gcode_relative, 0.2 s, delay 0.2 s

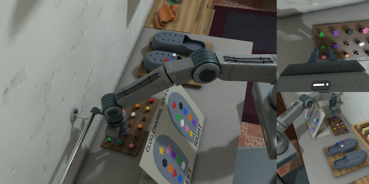R 750 112 61, 0 0 -100, -34 -94 0, 32. Base. Camera 564 863 1272, 7 -63 -77, -100 -1 -8

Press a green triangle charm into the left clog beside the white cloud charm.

G91 G1 X0.1 Y0.1 Z-16.4
